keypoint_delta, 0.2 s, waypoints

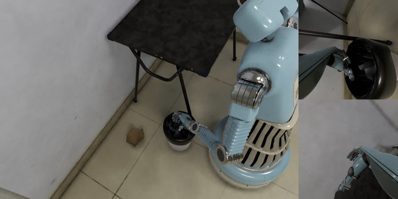R 223 738 1134, -88 11 -47, -48 -28 83, 108, tips 16 23 126, 25 155 127, 7 155 127, -11 156 122, -28 156 103. L 55 1447 700, -52 83 -20, 13 -16 -98, 50, tips 16 -56 128, 25 -122 128, 7 -123 127, -11 -123 123, -28 -126 107. Camera 1728, -8 84 53, 100 9 0

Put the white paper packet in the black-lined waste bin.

R500500500500500500500500500 L507459497499496488498501510t500509500i500491500m500492500r500491500l501492500
